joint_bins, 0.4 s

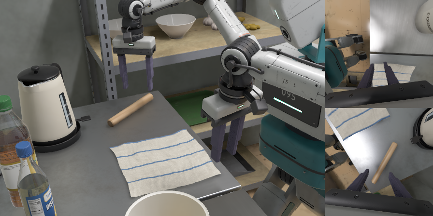R joints -4 133 6 97 -47 86 -34, 382 -432 93, 0 0 -100, 69 -73 0, 75. L joints 123 27 -93 92 126 -91 -22, 415 55 113, -2 -19 -98, 100 1 -2, 36. Torso joints 221. Base. Camera 913 643 651, -44 -76 -48, -85 52 -5

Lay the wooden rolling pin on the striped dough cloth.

123 124 124 130 123 120 184 144 120 130 134 129 126 126 93 62 128 128 128 128
